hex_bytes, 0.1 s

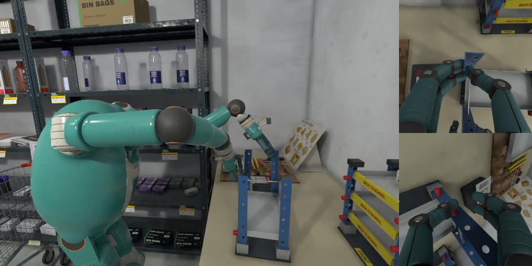R 152 381 896, 36 78 51, 22 -60 77, 22, tips 0 -20 145, 12 19 147, -12 19 146. L 283 284 868, 58 80 -13, -22 0 -98, 0, tips 0 5 145, 12 -7 146, -12 -4 146. Base. Camera 539, -1 21 98, 100 3 0

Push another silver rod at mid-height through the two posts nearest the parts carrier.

7F77F87FC800800800D30800800800800800800800800800800800800800800800FFF8008008008008008008008008007FB7FF800
